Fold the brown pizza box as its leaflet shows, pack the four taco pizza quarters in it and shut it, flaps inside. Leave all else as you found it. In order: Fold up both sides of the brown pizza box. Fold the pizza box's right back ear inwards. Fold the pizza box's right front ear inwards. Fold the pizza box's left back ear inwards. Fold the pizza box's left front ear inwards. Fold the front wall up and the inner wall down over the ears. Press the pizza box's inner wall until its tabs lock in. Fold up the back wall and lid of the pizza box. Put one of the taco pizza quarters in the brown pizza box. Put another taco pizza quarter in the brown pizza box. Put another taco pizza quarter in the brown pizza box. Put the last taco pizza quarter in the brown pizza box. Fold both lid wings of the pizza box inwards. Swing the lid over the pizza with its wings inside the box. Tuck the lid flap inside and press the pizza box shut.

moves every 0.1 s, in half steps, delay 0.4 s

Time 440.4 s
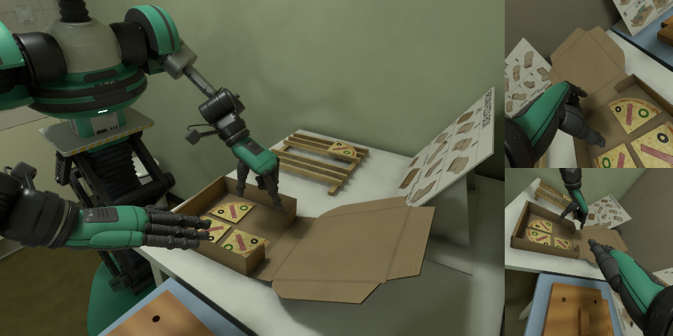C530 R453586338516598508588482545028t556604574i526640601m505653602r483643601l460624584e356552362 L502601398504600497419505558065t515508624i515400626m506456573r490459564l478461558e477581495

L566506578503498501500
L566506578503498501500
L566504578501496502500
L567504580
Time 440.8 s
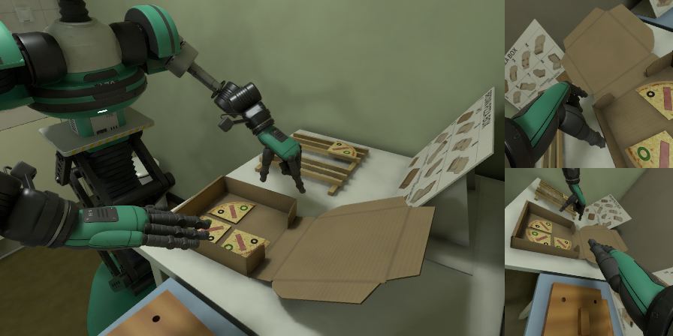C530 R453586338516598508588482545028t556604574i526640601m505653602r483643601l460624584e356552362 L516602416503600498417504556066t515509624i515400625m506456574r490459566l479461559e481580511

L568504579
L568504579501498502500e505470554
L566504578501496502500
L566504578
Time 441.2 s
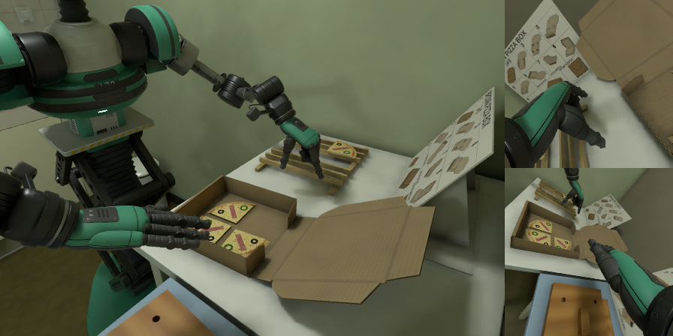C530 R453586338516598508588482545028t556604574i526640601m505653602r483643601l460624584e356552362 L531603433502600499416502555066t515509624i515400625m506456574r490459566l479461559e482576525

L566504578502498499500
L567504580503498501500
L568504579
L568504579500496500500
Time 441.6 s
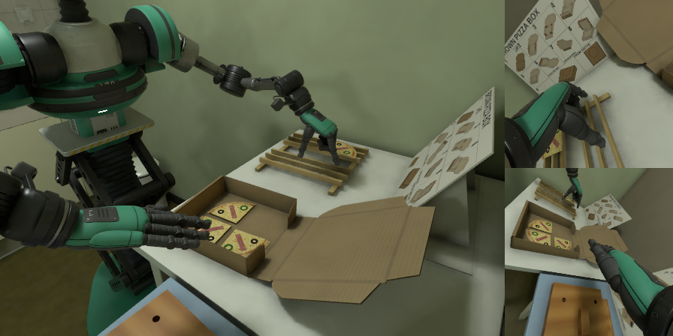C530 R453586338516598508588482545028t556604574i526640601m505653602r483643601l460624584e356552362 L545604450501600499416501553066t515509624i515400625m506456574r490459566l479461559e483571537

L566504578500496500500
L555502567
L531502535
L508502510
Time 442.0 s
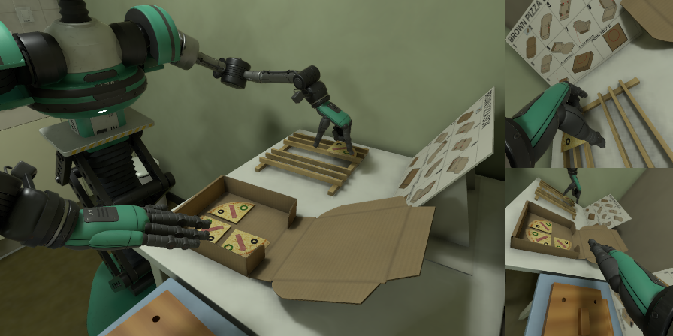C530 R453586338516598508588482545028t556604574i526640601m505653602r483643601l460624584e356552362 L560605467500600500415500553066t515509624i515400625m506456574r490459566l479461559e483566543

hold
hold
hold
L497520503501502502500t500501500i500497499
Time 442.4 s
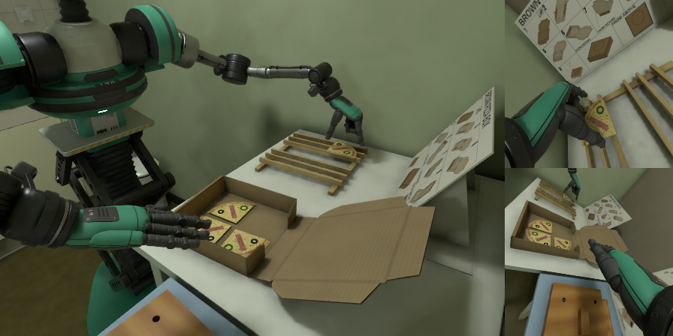C530 R453586338516598508588482545028t556604574i526640601m505653602r483643601l460624584e356552362 L571606480500600500414500551066t515509624i515400625m506456574r490459566l479461559e484563545

L496540506501504502500t500503499i500495498
L497542503
L498532501
L500530500
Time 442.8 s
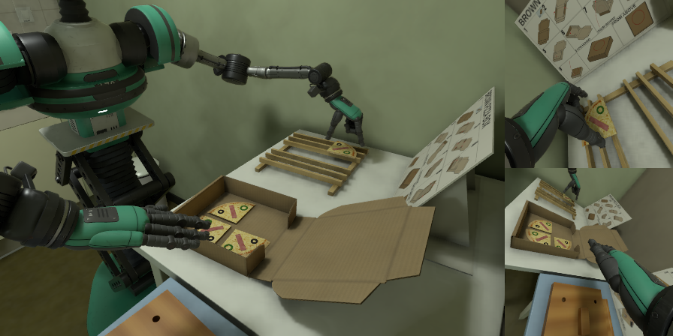C530 R453586338516598508588482545028t556604574i526640601m505653602r483643601l460624584e356552362 L571606480500600500414500551066t515509624i515400625m506456574r490459566l479461559e484563545

L500526500
L500514500
hold
Li500495498
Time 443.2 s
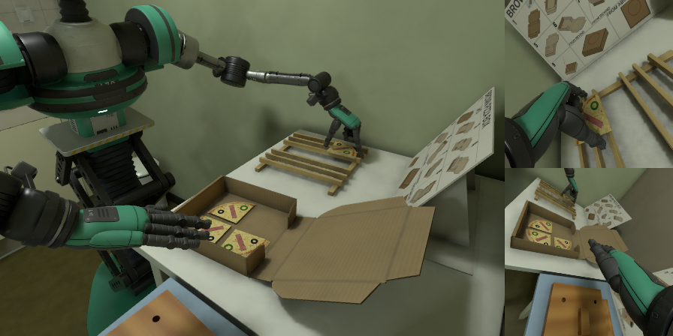C530 R453586338516598508588482545028t556604574i526640601m505653602r483643601l460624584e356552362 L570614481499600500415499553069t515512623i515399625m506456574r490459566l479461559e483566544

L498500501i500494498
Li501493498
Li500496499
hold
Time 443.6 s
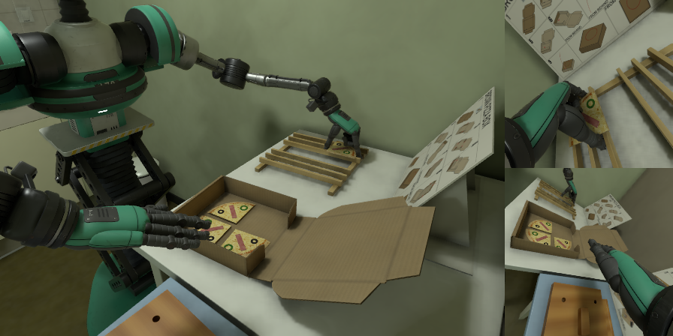C530 R453586338516598508588482545028t556604574i526640601m505653602r483643601l460624584e356552362 L570618481499600500415499553069t515512623i515399625m506456574r490459566l479461559e482567543

Lt500493501i500504501
L500500500499498498500t500487502i500508502
L499500498499494498500t500484501i500512501
Lt500496501i500503501
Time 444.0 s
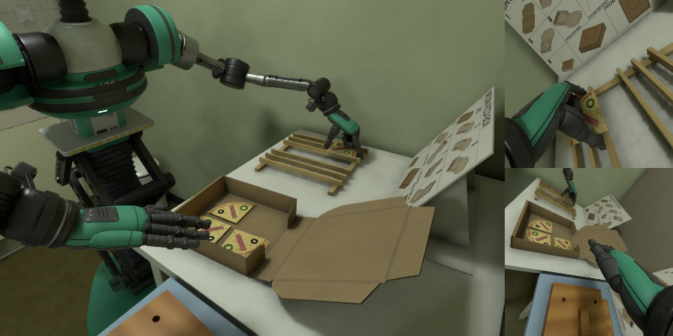C530 R453586338516598508588482545028t556604574i526640601m505653602r483643601l460624584e356552362 L570618481499600500415499553072t515512623i515394623m506456574r490459566l479461559e482567544

Lt500496501i500503501m500500499r500500499l500500499
Lt501495502i500505502m500500497r500500497l500500497
hold
Lt501493501i500508502m500500497r500500497
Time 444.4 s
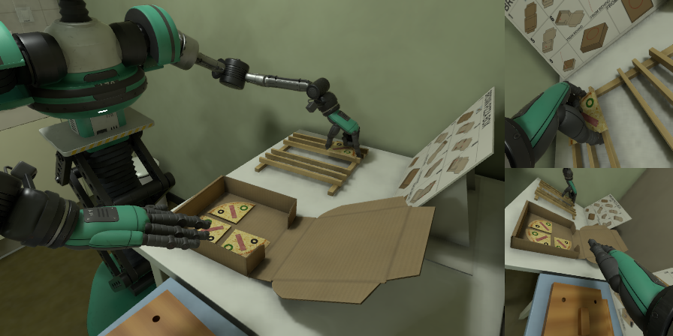C530 R453586338516598508588482545028t556604574i526640601m505653602r483643601l460624584e356552362 L570618480500600500414500550058t515502624i515402626m506456574r490459566l479461559e482567544

Li500506501m500500497r500500497l501499498
Lt500492501m500500497l501499498
Lm500500497r500500497l501499498
L498498501m500500497l500500498
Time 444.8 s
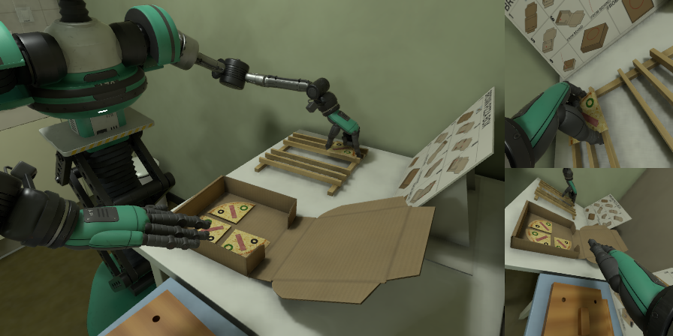C530 R453586338516598508588482545028t556604574i526640601m505653602r483643601l460624584e356552362 L570618480500600500414500550060t515504625i515402626m506456571r490460563l479461557e482567544

L498486501m500500497r500499497l500500498
L500468500
L500436500t500494501m500499498r500499498l500499498
L496414495t500494501i500499500m500499498r500499498
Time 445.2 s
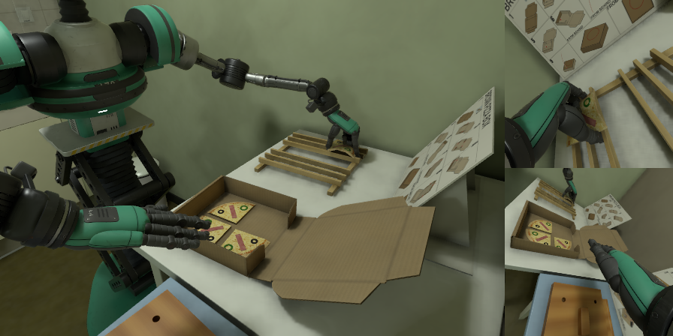C530 R453586338516598508588482545028t556604574i526640601m505653602r483643601l460624584e356552362 L570618480500600500414500550056t515502625i515405627m506456568r490460560l479460554e482567544

L481422479499500498500t500498500i500497499
L463448458r500499499
L448474441t500504499i500494498m500501511r500502509l501502508
L460492455t500498498i500500498
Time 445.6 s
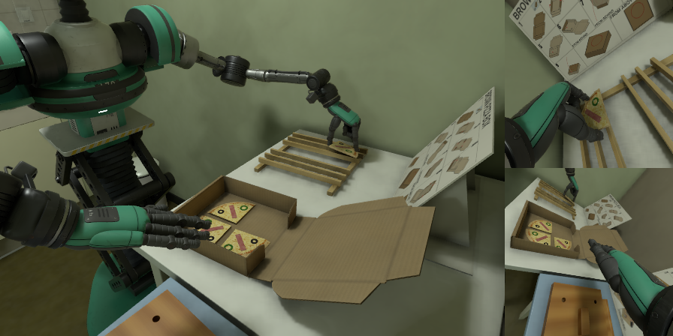C530 R453586338516598508588482545028t556604574i526640601m505653602r483643601l460624584e356552362 L570608480500600500414500550048t515497626i515411628m506456565r490459558l478459552e483565545

Lt500502499i500506499
Lt500499499
L501500502500500500500t500498500
Lt500496500i500501500
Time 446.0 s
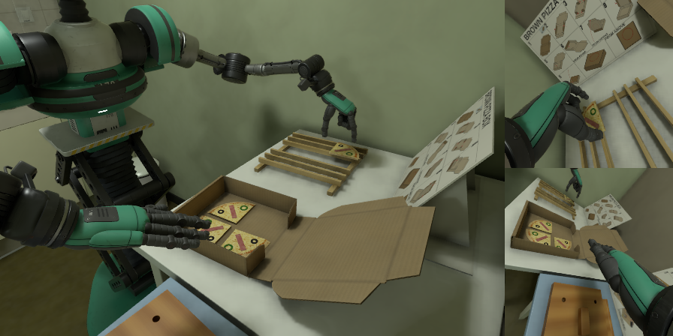C530 R453586338516598508588482545028t556604574i526640601m505653602r483643601l460624584e356552362 L562599471501600500414501551051t515497625i515405626m507457569r490460561l479460555e484562546

Lt500501500i500497500
L506502504t500508500i500491500
L515508511t500514500i500486500
L521510516500502500500t500516499i500485498
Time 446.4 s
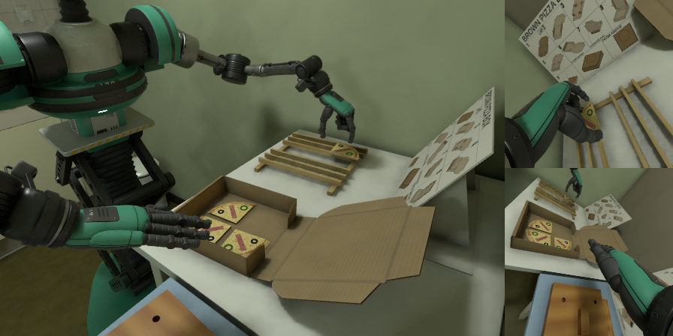C530 R453586338516598508588482545028t556604574i526640601m505653602r483643601l460624584e356552362 L561599470501600500414501550046t515495624i515413626m506456575r490460566l479461559e484563545

L524512519
L523510517500502500500
L522512517
L522512517501502502500
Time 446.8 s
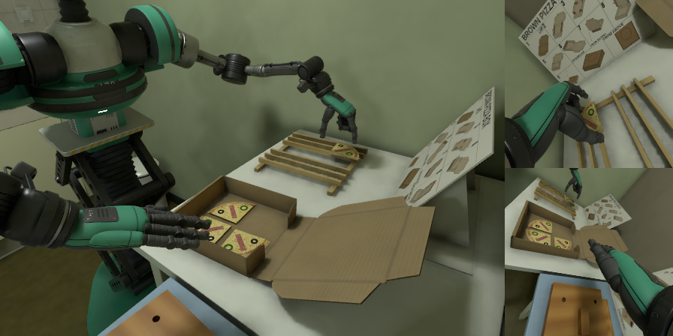C530 R453586338516598508588482545028t556604574i526640601m505653602r483643601l460624584e356552362 L563600472501600500414501550061t515505625i515401625m506456575r490460566l479461559e484563545

L523510517
L523510515498502501500t501500500
L521512516
L516508513
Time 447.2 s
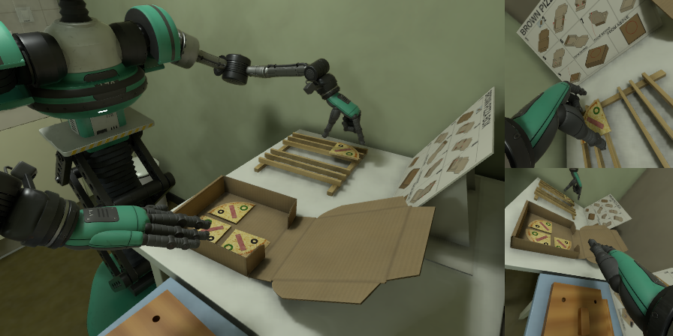C530 R453586338516598508588482545028t556604574i526640601m505653602r483643601l460624584e356552362 L568603476501600500414500552072t515512623i515394624m506456575r490460566l479461559e484563544

hold
Lt499501500
L500500500
Lt499500500
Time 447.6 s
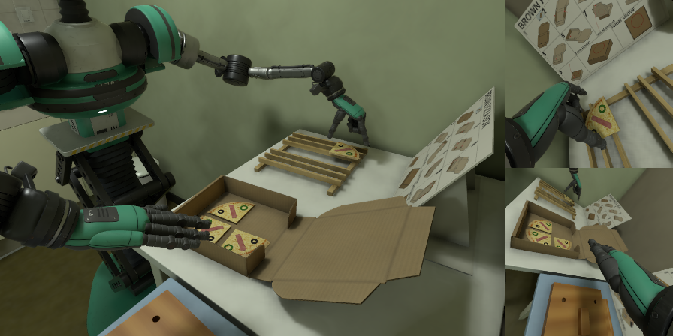C530 R453586338516598508588482545028t556604574i526640601m505653602r483643601l460624584e356552362 L573605479500600500415500553072t516512623i515394624m506456575r490460566l479461559e485564542

hold
hold
L496516500
L494538500502502499500
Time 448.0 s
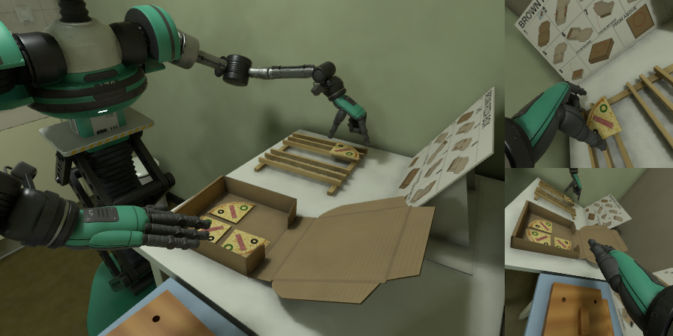C530 R453586338516598508588482545028t556604574i526640601m505653602r483643601l460624584e356552362 L573605479500600500415500553073t515513623i515394624m506456575r490460566l479461559e485564542

L494546500
L496540500
L498534501
L500528500
L500520500
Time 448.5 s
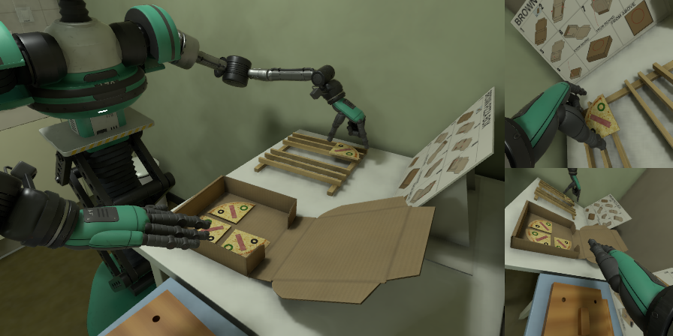C530 R453586338516598508588482545028t556604574i526640601m505653602r483643601l460624584e356552362 L573609479500600500415500553072t515512623i515394624m506456575r490460566l479461559e484565542

hold
hold
hold
L497498499500496500500t500491501i500504501
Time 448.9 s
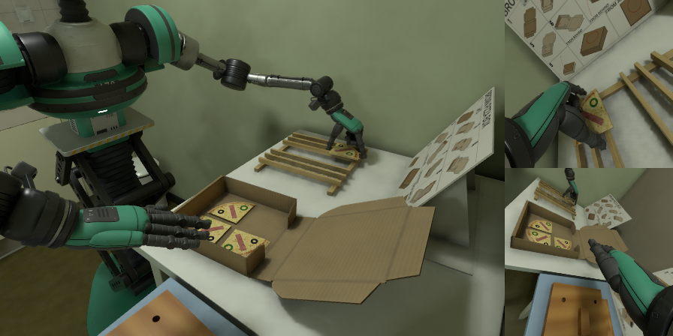C530 R453586338516598508588482545028t556604574i526640601m505653602r483643601l460624584e356552362 L572617479500600500416500554072t515512623i515394624m506456575r490460566l479461559e483567541

L497498497500492500500t500485502i500509502
Lt500484501i500512501
Lt500488500i500514500
Lt500499500i500502501
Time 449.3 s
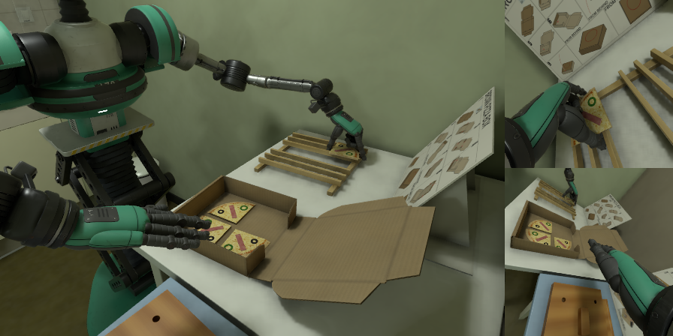C530 R453586338516598508588482545028t556604574i526640601m505653602r483643601l460624584e356552362 L572618479500600500415500553072t515512623i515394624m506456575r490460566l479461559e483568541

Lt500496501i500504502m500500498r500499499l500500499
Lt500492501i500507502m500500497r500500497l500500497
L500498500m500500497
Lt501490501i501510501m500500497r500500497
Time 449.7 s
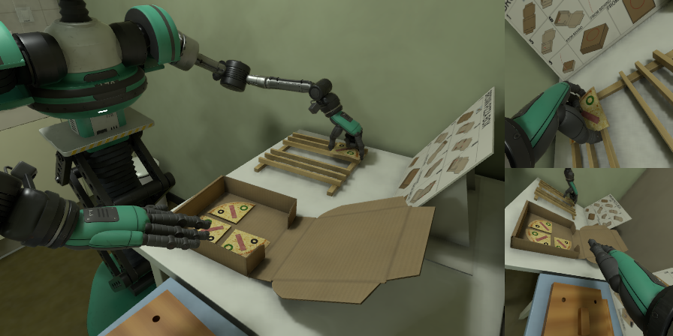C530 R453586338516598508588482545028t556604574i526640601m505653602r483643601l460624584e356552362 L572618479500600500414500551053t515498624i515405624m506456575r490460566l479461559e483568541

Lm500500497r500500497l501499498
L500498500t501491501m500500497l501499498
L500490500i500507501m500500497r500500497l501499498
L500480500t500492500m500500497l500500498
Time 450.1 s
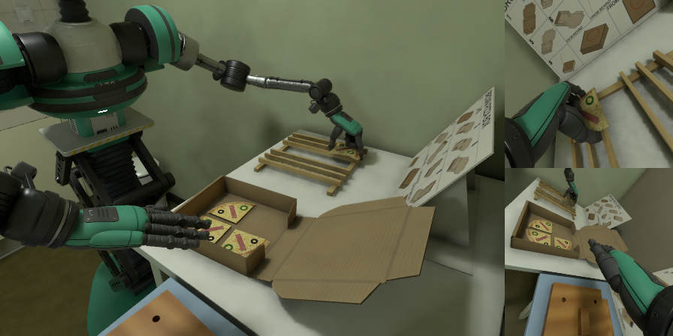C530 R453586338516598508588482545028t556604574i526640601m505653602r483643601l460624584e356552362 L572618479500600500414500551052t515498624i515405626m506456572r490460563l479461557e483568541

L500474500m500500497r500499497l500500498
L500476500
L500476500t500493500i500508500m500500497l500499498
L500476500r499499498
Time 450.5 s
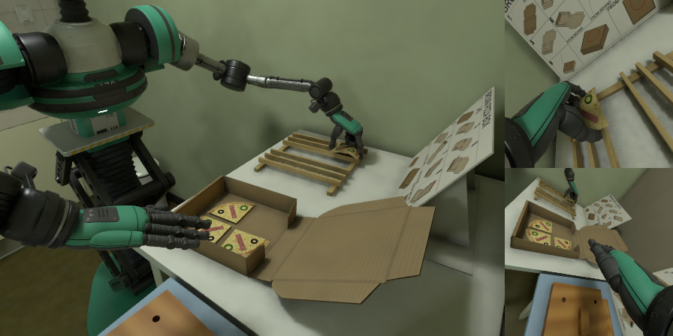C530 R453586338516598508588482545028t556604574i526640601m505653602r483643601l460624584e356552362 L572617479500600500414500551050t515496625i515407626m506456568r490460560l479460554e483568541

L500476500t500493500i500507500m500499498
L498476501t501491500i500507500r499499499l500499499
Lm500499499r500498499
hold
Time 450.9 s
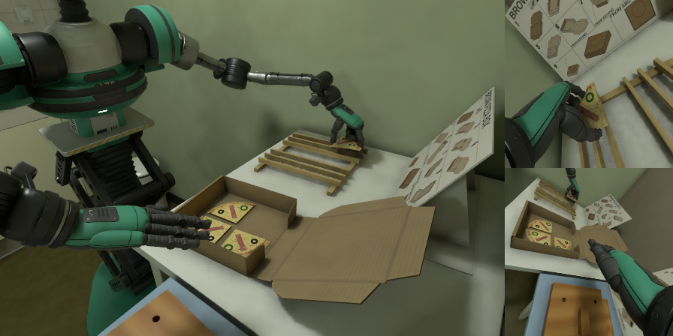C530 R453586338516598508588482545028t556604574i526640601m505653602r483643601l460624584e356552362 L572612479500600500414500551044t515493625i515411626m506456565r491459557l479459552e484566542

L500500500t500492500i500507500
hold
L500496500
L500484500t500492499i500507499
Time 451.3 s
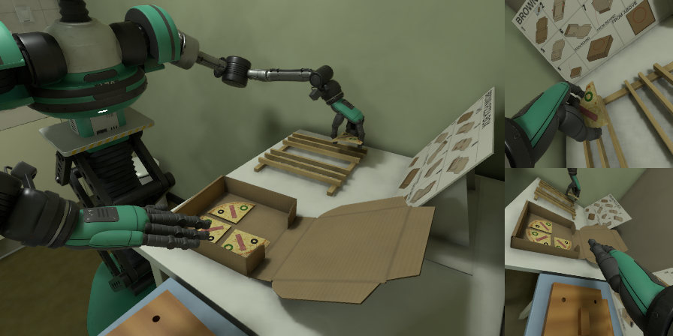C530 R453586338516598508588482545028t556604574i526640601m505653602r483643601l460624584e356552362 L572608479500600500414500550041t515490625i515413626m506455563r490458556l478458551e484565542

L497470497
L484458485t500495500i500504500
L469452469t499498500i500501500m500500501r500500501l500500501
L449466449t499500500i500500501m500501503r500501502l500501502
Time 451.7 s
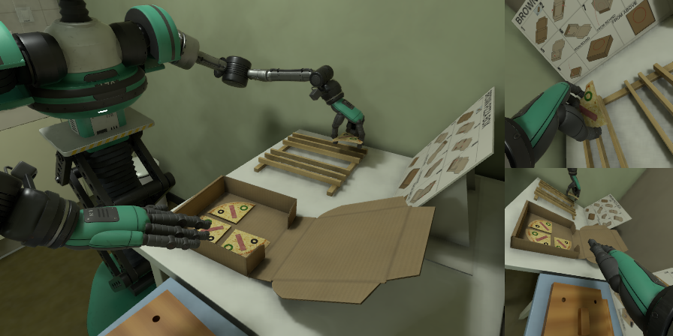C530 R453586338516598508588482545028t556604574i526640601m505653602r483643601l460624584e356552362 L572608479500600500414500551040t515489625i515414626m506455563r490457556l478458551e484565542

L433486429m500501504r500501504l501501503
L425498421499500498500t501500500i500501500m500501504r500501504l501502503
L425500421i500503500m500500504r500501503l501501503
L423500420t501494500i501507500m500500502
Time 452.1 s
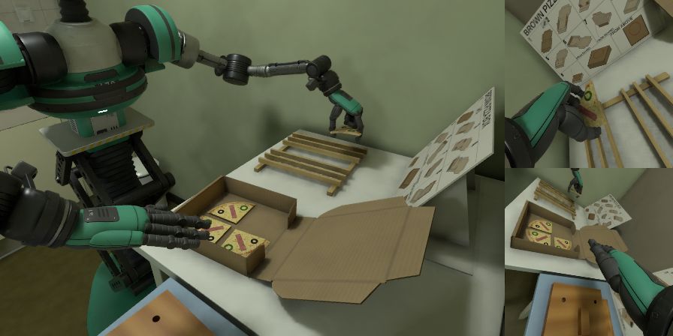C530 R453586338516598508588482545028t556604574i526640601m505653602r483643601l460624584e356552362 L568599474501600500414500550039t515489624i515414625m506455563r490457556l478458551e485563543

L425498420497500499500t500490500i500509500m500500498r500500499l500499499
L425498421i501509500r500500497
L425498421i500507500m500500497l500499498
L425498421t500496500i500504500m500499498r500499498l500500498
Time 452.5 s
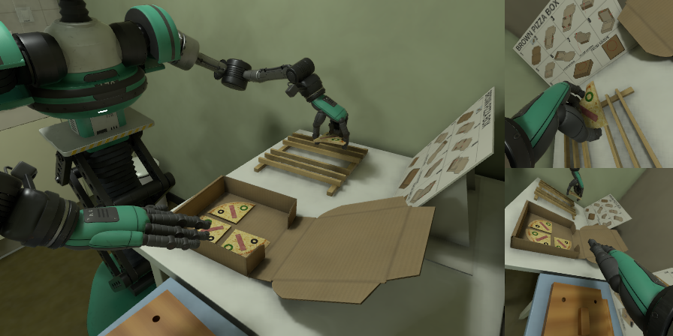C530 R453586338516598508588482545028t556604574i526640601m505653602r483643601l460624584e356552362 L552598457502600500414501550043t515492624i515411625m506456568r490459561l479460555e484567540

L425498421499500498500t500497500i500502500m500500499r500499500l500500499e500520444
L425498421t501499500i500501500m500500501r500500501l501501501
L425498421497500499500t500499500m500501503r500501503l501501502
L425498421i500501500m500501504r500501503l501501503
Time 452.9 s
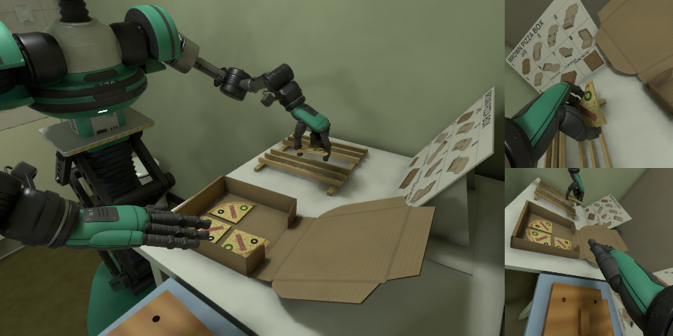C530 R453586338516598508588482545028t556604574i526640601m505653602r483643601l460624584e356552362 L535598440502600499413503550038t515488625i516415625m507456566r490459558l478459553e484573531

L425498421t500499500m500500504r500501503
L426500423499500498500l500500502
L430504428m500500502r500500502l500500502
L447522445t500497500
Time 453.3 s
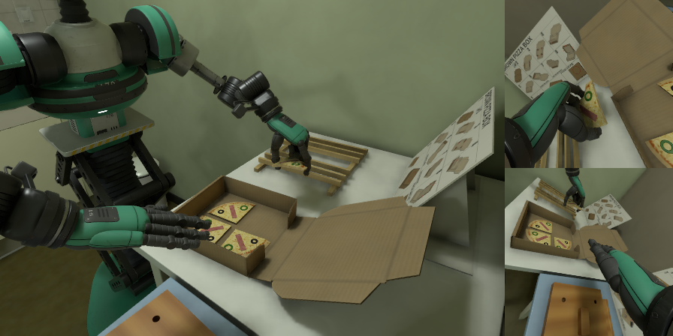C530 R453586338516598508588482545028t556604574i526640601m505653602r483643601l460624584e356553362 L519598422504600498413504550041t515490625i515413625m507456567r490459560l479460554e483577518

L468544465t500494500i500505500
L486564486498500501500t500492500i500507501m500500498r499500498l500500498e486514503
L495574498m500500497e487514516
L501566502t500495500i500505500r500500497e489514515
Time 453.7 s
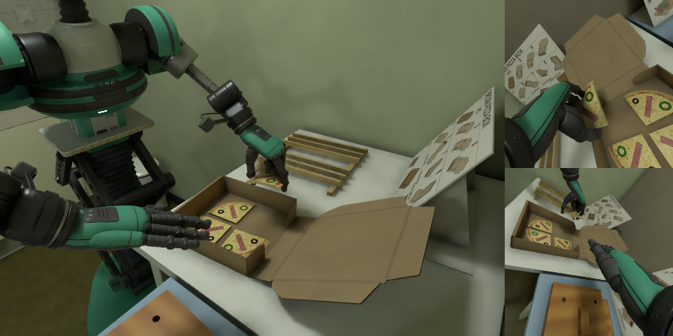C530 R453586338516598508588482545028t556604574i526640601m505653602r483643601l460624584e356553362 L504599406504600497413505550043t515492624i515412625m507456571r490459563l479460557e479581502

L500548500t500497500i500503500l500499499
L500538500t500495500i500504500r500499499
L498530501t500497500i500503500
L499516503i500503500r500500501l501500500
